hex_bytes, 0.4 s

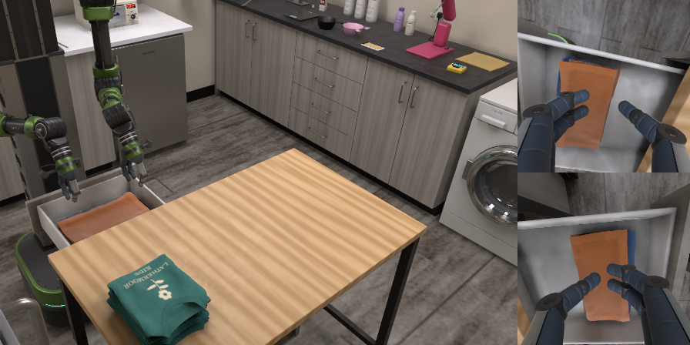R -575 1004 1310, 2 100 -3, -67 4 74, 8, tips 0 -13 145, 12 13 146, -12 11 146. L -385 995 1409, 1 100 -1, 74 -1 -67, 39, tips 0 28 145, 12 -27 147, -12 -27 146. Base. Camera 1851, 3 56 83, 100 -5 0

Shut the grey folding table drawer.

777AA977F84E7FA793FFF80082B7F98007DC8018007E67F98B17907127CE7F47E7B13800800800800800800800800800800800800
